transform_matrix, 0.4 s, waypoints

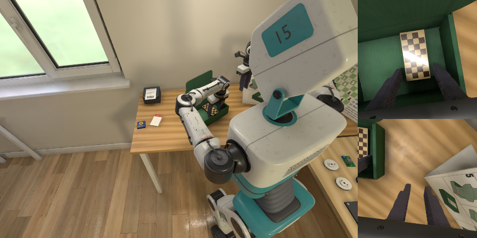R 495 -276 911, 0 0 -100, 8 -100 0, 30. L 516 -74 795, 21 2 -98, 9 -100 0, 69. Base. Camera -159 433 1648, 63 -24 -74, -45 -89 -9
right matrix: 0.996 0.084 -0.002 0.495 0.084 -0.996 0.004 -0.276 -0.001 -0.004 -1.000 0.911; gripper: 0.030
left matrix: 0.974 0.090 0.206 0.516 0.089 -0.996 0.016 -0.074 0.207 0.003 -0.978 0.795; gripper: 0.069
base: 0.000 0.000 0.000

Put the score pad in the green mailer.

right matrix: 0.997 0.080 -0.003 0.495 0.080 -0.997 0.001 -0.276 -0.003 -0.001 -1.000 0.911
left matrix: 0.974 0.091 0.207 0.498 0.089 -0.996 0.017 -0.053 0.208 0.002 -0.978 0.871
